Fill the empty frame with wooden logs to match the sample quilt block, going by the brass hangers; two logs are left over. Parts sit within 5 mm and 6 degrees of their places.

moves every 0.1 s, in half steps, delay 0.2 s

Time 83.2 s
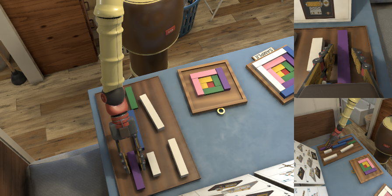C556 R471754341522570432405500470044e466615441

R501496504500500500476
hold
hold
hold
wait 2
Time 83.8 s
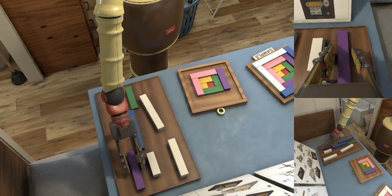C556 R471754341522570432405500470044e466614441

hold
hold
hold
hold
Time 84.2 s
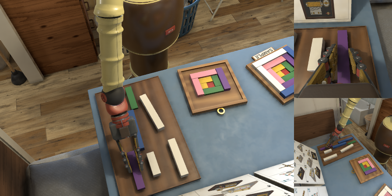C556 R471754341522570432405500470028e466614441

hold
R500488502
R500478502
R500464502
R503456506
